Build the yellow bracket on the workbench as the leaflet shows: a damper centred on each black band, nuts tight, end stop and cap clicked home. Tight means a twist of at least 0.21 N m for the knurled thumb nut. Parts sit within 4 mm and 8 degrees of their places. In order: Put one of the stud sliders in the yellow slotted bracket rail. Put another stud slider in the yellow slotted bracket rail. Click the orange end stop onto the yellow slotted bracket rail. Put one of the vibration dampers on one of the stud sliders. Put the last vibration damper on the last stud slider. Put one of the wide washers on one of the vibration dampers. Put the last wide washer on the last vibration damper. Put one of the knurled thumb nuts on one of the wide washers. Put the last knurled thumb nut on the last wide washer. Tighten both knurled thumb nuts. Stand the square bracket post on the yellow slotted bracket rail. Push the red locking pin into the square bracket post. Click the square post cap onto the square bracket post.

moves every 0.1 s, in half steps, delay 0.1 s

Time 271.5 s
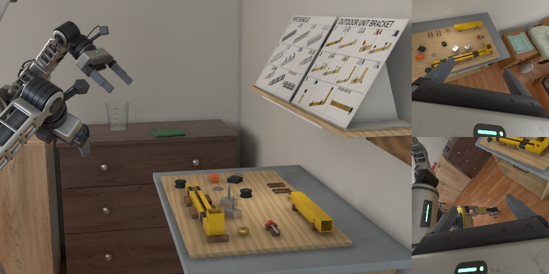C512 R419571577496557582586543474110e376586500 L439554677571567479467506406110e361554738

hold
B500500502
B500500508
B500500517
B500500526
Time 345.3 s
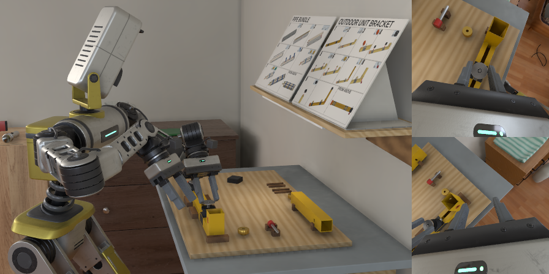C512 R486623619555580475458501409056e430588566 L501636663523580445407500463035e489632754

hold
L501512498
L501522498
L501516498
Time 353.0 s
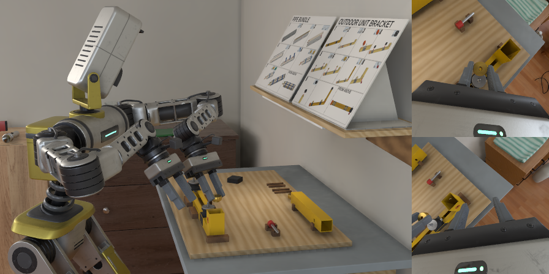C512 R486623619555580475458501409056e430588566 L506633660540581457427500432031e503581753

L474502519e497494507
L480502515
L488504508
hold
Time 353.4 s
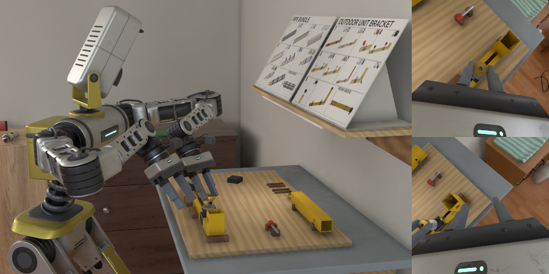C512 R486623619555580475458501409056e430588566 L501633664540581457427500432031e502580755

L500504500
L500506500
L500508500
L500506500
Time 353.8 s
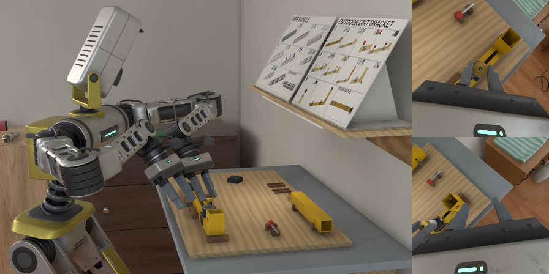C512 R486623619555580475458501409056e430588566 L501634664540581457427500432031e502581755

hold
L500500500
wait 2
L499506502
L498510504500500500512
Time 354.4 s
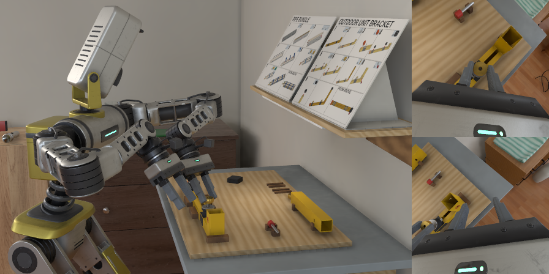C512 R486623619555580475458501409056e430588566 L501635664540581457427500432031e502581755

hold
hold
L500502500
hold
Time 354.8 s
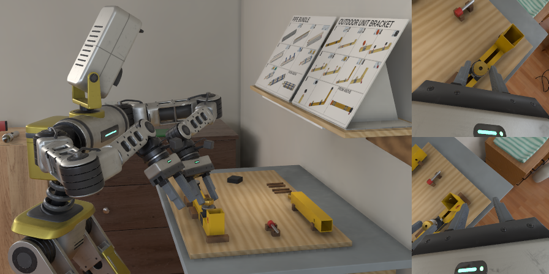C512 R486623619555580475458501409056e430588566 L500637664540581457427500432043e502582755

hold
hold
L505478509500498500500
L512460521500494500500
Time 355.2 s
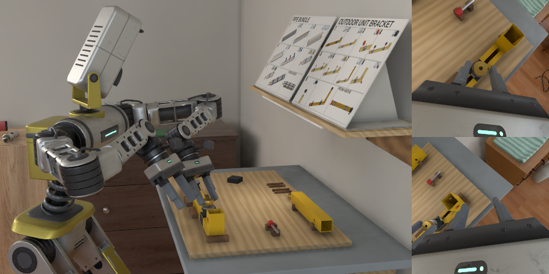C512 R486623619555580475458501409056e430588566 L500637665540581458427500432043e502582755

L538470541500488500500
L567494556500482500503e481498562
L582508566500476500500e478504563
L584512567500476500500e478510554
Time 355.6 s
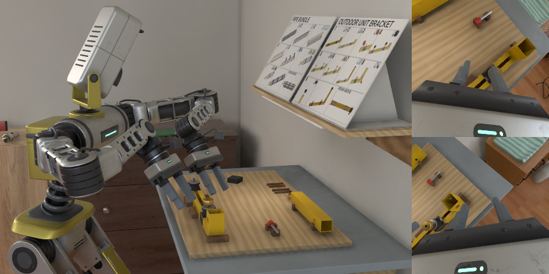C512 R486623619555580475458501409056e430588566 L511632674545581462435500424046e499580764

L582512566500476500500e479508547
L583514568500476500503
L584512567501476498500
L582514566501476498500
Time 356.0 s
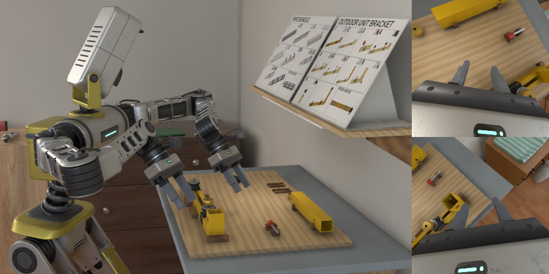C512 R486623619555580475458501409056e430588566 L529635689551581471450500414049e495582776

L582514566500476500500
L581514568500476500503
L581512568500476500500
L581512568500476500500e494498508
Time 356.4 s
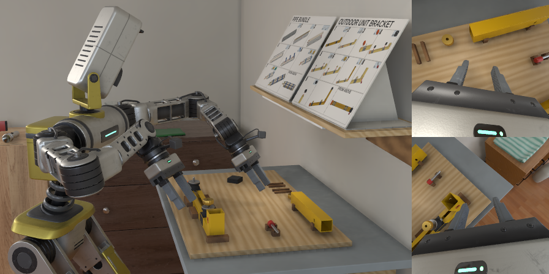C512 R486623619555580475458501409056e430588566 L547638703555581480466500406052e492585781

L579512564500476500500
L574510560501478498500
L560510547501482498500
L542506534501488498503
